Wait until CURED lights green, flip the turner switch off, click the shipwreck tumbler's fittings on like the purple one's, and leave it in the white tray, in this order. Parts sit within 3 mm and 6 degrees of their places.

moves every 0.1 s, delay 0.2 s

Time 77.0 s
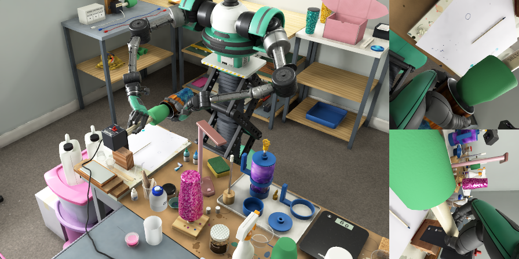C536 R436725561459577450578500437019t515524625i525557625m506559625r490543556l478541551e435665679 L471726609422500563501400501074t520500624i520411625m504411625r487411622l472409609e589676574

L509499512
L504499505t500433481
hold
L500499501
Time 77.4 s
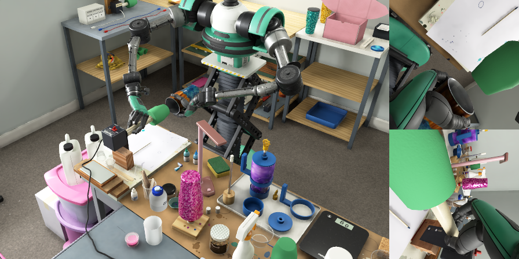C536 R436725561459577450578500437019t515524625i525557625m506559625r490543556l478541551e435664679 L477726615422500563501400500074t519500624i521411625m504411625r487410622l473409609e594674573

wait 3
R500498501
L500498501
hold
Rt503526492
Rt503528491i496487494
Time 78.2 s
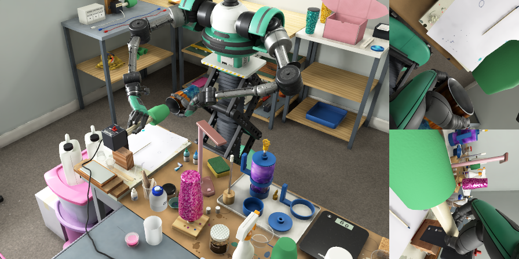C536 R436725561459577450578500437019t515524625i525557625m506559625r490543556l478541551e434664679 L477726615422500563501400500074t519499624i521411625m504411625r487410622l473409608e594674573

Rt502522494i497489496m499489496 L501499500500500500500
Rt500508499i499496499m500496499 L502498497499499502500
Rt500499500i501500500m500501500 L503495494497499505500
Rt500499500i500501500 L505492490494498508500
Rt500498499i500502499m500502499 L507491486492498510500
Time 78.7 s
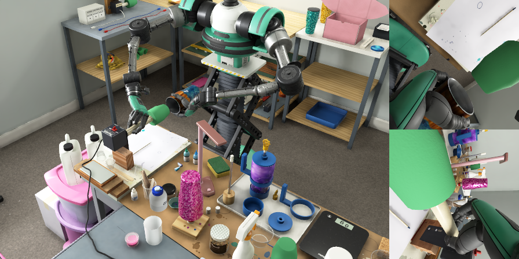C536 R436725561459577450578500437021t516523625i525558626m507560626r490543556l478541551e434664679 L477725614422498562504400503074t518499624i521411625m504411625r487410622l473409608e596674574

Rt500498499i500502499m500502499 L508488484491497512500
Rt500496499i500507499m500507499r500499501l500499501 L508487484491497512500
Rt500493500i500516500m500512500r500499502e499490497 L506491490494498508500t500433481i500537494m500521496l502503501
Rt500489500i499520500m500516500r500498506l500499504e499481495
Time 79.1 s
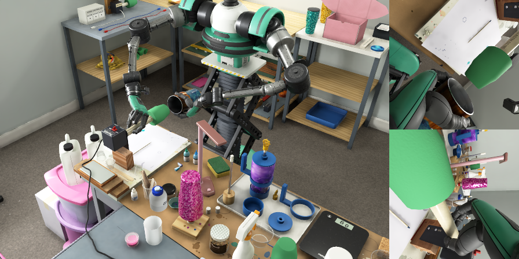C536 R435725561459577450578500437026t516521624i525560625m507563625r490543556l478541551e434664679 L480721608420494560518403515074t518499624i521411625m504411625r487410622l473408608e601673575

Rt499492500i499515500r500499504l501499504e500479493 L500499500
Rt499497500i499507500m500507500r500498507l501499506e501481493
Rt500501500i499501500r500499505e502481492
Rr500499505l500500503e502484493
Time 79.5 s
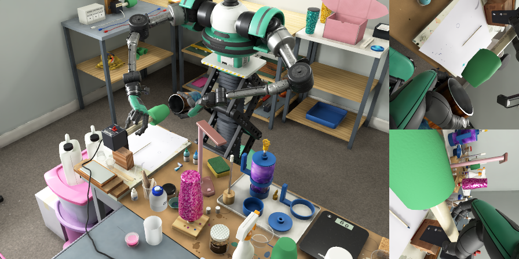C536 R436725561459576450578500437053t515511624i525580625m507579625r490541561l478540555e434658677 L481720607420492560523405519074t517499624i522411625m504410625r488409622l473407608e605672575

Rt500502500r500500502l500500502e502488495 L502497498499499501500
L506492492494498506500
R501497501 L510486487490497510500
R503495504 L512484485489496512500t503434481r500509500l500504501
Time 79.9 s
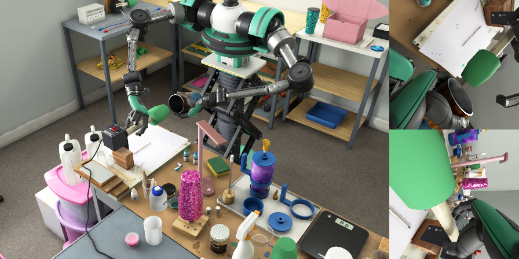C536 R435725561459576450578500437052t515513624i524580625m507580625r490540566l478539559e435652675 L481719606420492559525405521074t517499624i522411625m504410625r488409622l473407608e605672575

R505490507 L513482485488496513500
R508485510 L513481486487496512500
R511482513500500499500 L514480487487495512500l501505502
R514482514499500497500 L514479488488495512500e520495510
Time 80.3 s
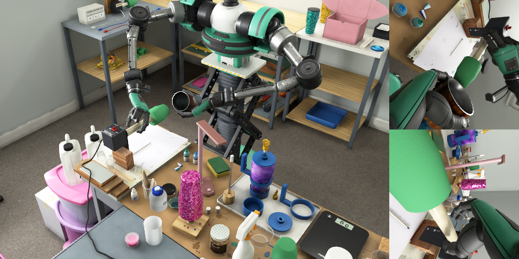C536 R437722563459576450578500437052t515513624i524580625m507580625r490540566l478539559e435648676 L486712599418488556539416538074t517499624i521411625m504411625r487409622l473407608e613670578

R517485513498501494500 L515480489488495512500e523503515
R519491510497502491500 L516479490488495511500e523503516
R521497507495502488500 L516479490487494511500
R523502505494502485500 L515480490487494510500
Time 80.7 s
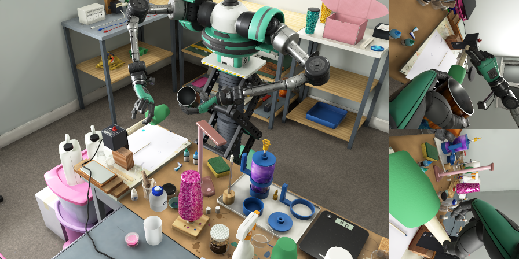C536 R443715568463578449577494436052t515513624i524580625m507580625r490540566l478539559e433639679 L492704594417484553549433556074t517499624i521410625m504410625r487409622l473408608e622668582

R522504504493503483500 L513484492487493509500
R520503504493503482500 L510490495486494507500
R518501505492504482500 L508497498485494506500
R516500506492505483500 L505504500484495504500
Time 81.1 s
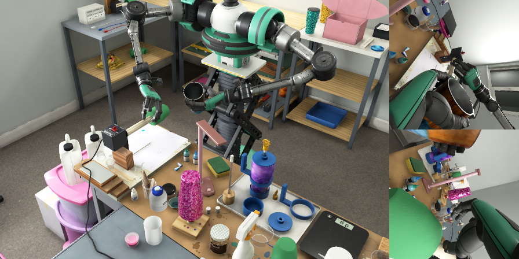C536 R454716570481579442569469435052t515513624i524580625m507580625r490540566l478539559e429650687 L499697590414483548551456574074t517499624i521410625m504411625r487409622l473408608e630664587

R515499506493505483500 L502511503483495502500
R515499507494505483500 L501513504483496501500
R514501509494506482500t507498501 L501514505483496501500
R514501511494507482500t511496502 L501512505484496502500t503434481l501504501
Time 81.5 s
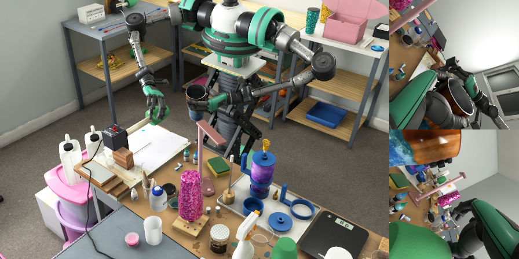C536 R459715571494576435556449435049t507516623i524580625m507580625r490540566l478539559e428662694 L500700590412490546547475585074t517499624i521410625m504411625r487409622l473408608e630666587

R512502513494507482500t515492502 L501511506486497501500
R507500513493508483500t513488501 L500508505489498501500
R502499512493509483500t508488500 L499505503493498500500l501506502
R500498511494509483500t504488500 L499502501497499500500
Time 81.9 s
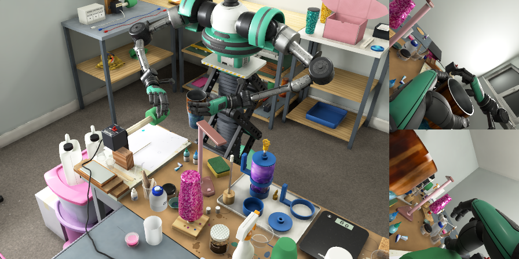C536 R464714575506570429536432436045t516520624i524580625m507580625r490540566l478539559e431677702 L500705591409498542543495590074t518499624i521410625m504411625r487409622l473409608e628671588

R499498512494509483500t501488500e528541524
R498498513494509484500t498487500 L500499501499500500500t503434481l501503501
R496498514494510484500t496488500 L500499501
R494499514495510484500t494487499
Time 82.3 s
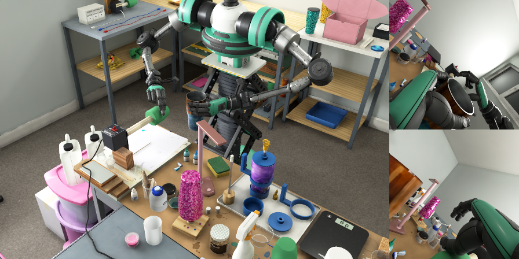C536 R464712579512562422510421439048t523517625i524580625m507580625r490540566l478539559e439692712 L500707592409500541541500591074t519499624i521410625m504411625r487410622l472409609e628672588

R493500515495511485500t492488499
R492500515496511485500t491488499
R493501515497511485500t490488499
R494500514497512485500t489488499
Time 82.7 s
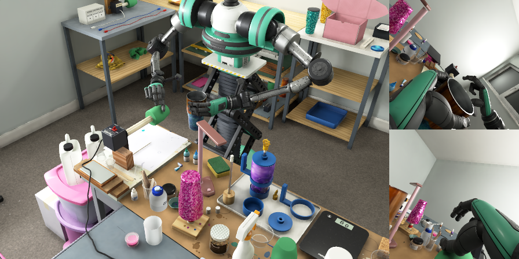C536 R462710585512552416480418447051t521514625i524580625m507580625r490540566l478539559e451704723 L500707592409500541541500591074t519499624i521410625m504411625r487410622l473409608e628672588

R494500514498512486500t488488499
R494500514498512486500t488489499e515508512
R493500514498512486500t488490498e519510511
R494501513499512486500t489491498e519510510
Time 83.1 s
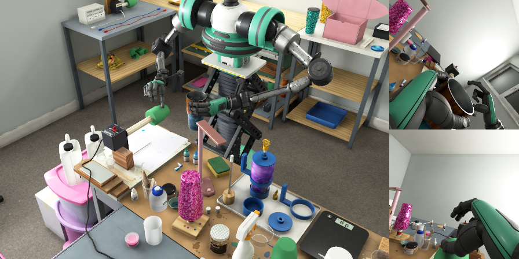C536 R459709590509547412457422454053t519512624i524580625m507580625r490540566l478539559e455706727 L500707592409500541541500591074t519499624i521410625m504411625r487410622l473409608e628672588

R495500513499512486500t490492499e516507508
R495500513498512486500
R496499513498512485500t495496500
R496499512498512485500t499499500
